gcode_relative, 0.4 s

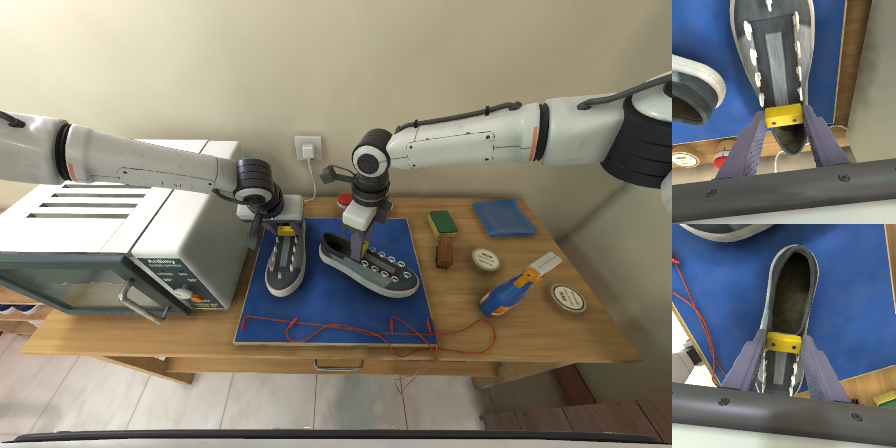R 485 -61 140, 0 0 -100, 88 -48 0, 45. L 553 134 127, 39 -1 -92, 1 100 0, 48. Base. Head 0 49. Camera 149 0 608, 66 0 -75, 0 -100 0

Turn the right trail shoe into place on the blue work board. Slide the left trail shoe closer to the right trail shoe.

T1 G91 G1 X34.1 Y-15.5 Z0.6 A-0.1 B-0.3 C-25.6 S42.9
T2 G91 G1 X1.6 Y-27.9 Z-0.6 A0.0 B0.0 C0.0 S42.9
